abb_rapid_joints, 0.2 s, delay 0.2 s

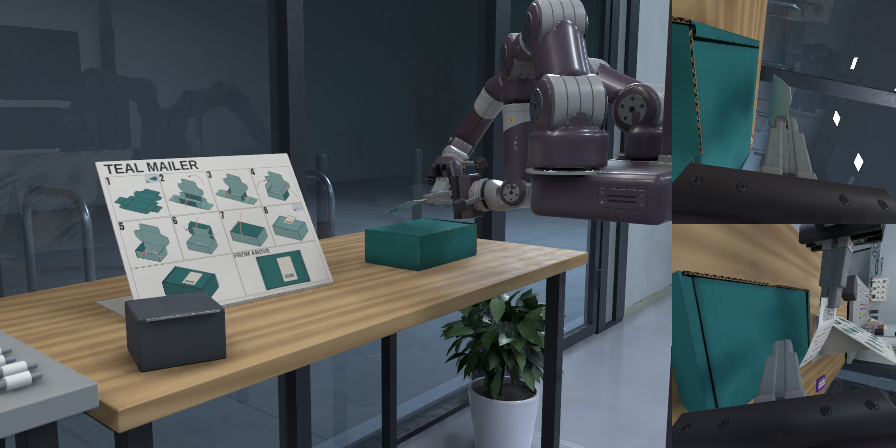R joints 9 64 5 71 -129 -78 129, 516 -92 917, -21 81 -56, -13 54 83, 0. L joints -45 29 60 95 45 -86 -87, 458 10 933, 99 0 -13, 13 -1 99, 0. Torso joints 706. Base. Camera -422 1277 1102, 67 -72 -14, -73 -68 -1
T_ROB_R: MoveAbsJ [9.0,63.8,4.6,70.7,-129.0,-78.2,128.6], vmax, fine, tool0;
T_ROB_R: g_MoveTo 0.0;
T_ROB_L: MoveAbsJ [-45.1,28.9,60.5,95.4,44.7,-86.2,-87.2], vmax, fine, tool0;
T_ROB_L: g_MoveTo 0.3;
Set_torso [705.6];
Set_base [0.0,0.0,0.0];

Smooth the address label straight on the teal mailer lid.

T_ROB_R: MoveAbsJ [8.8,63.6,4.6,70.8,-128.9,-78.0,128.7], vmax, fine, tool0;
T_ROB_L: MoveAbsJ [-44.9,28.8,60.6,95.5,44.4,-86.4,-86.9], vmax, fine, tool0;
T_ROB_L: g_MoveTo 0.0;
Set_base [3.9,-31.8,0.0];
